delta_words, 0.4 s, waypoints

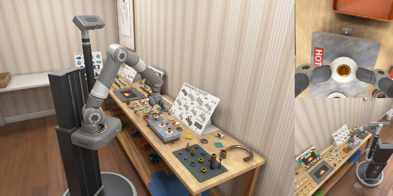R 56 730 1379, 1 100 0, 85 -1 52, 37, tips 0 -31 158, 30 111 168, 0 29 160, -30 111 167. Base. Camera 822, -1 39 92, 100 1 0

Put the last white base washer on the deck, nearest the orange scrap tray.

R down 27 tipaway 0 close 15t500503499i500500499m500496499 B500500500
